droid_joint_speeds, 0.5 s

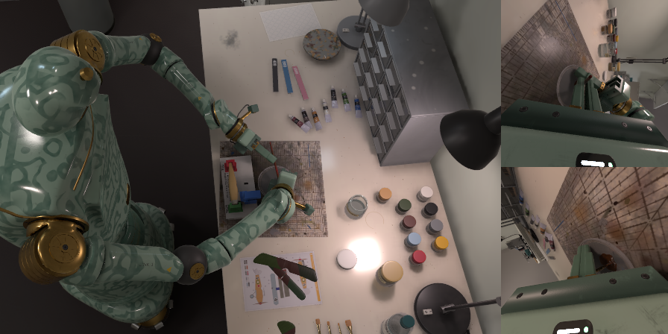R joints 58 1 -58 49 86 -50 -123, 612 79 17, 27 69 -67, -24 -62 -74, 0. L joints 37 42 -57 105 19 -33 116, 559 123 67, 75 -48 -45, 14 -56 82, 4. Torso joints 286. Base. Camera 422 -522 1354, 5 43 -90, 100 -6 3

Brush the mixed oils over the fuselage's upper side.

[0.00, 0.00, 0.00, 0.01, 0.00, 0.00, 0.00, 1.00, -0.17, 0.08, 0.07, 0.20, -0.11, -0.06, 0.08, 1.00, -0.002, 0.000, 0.000, 0.000]
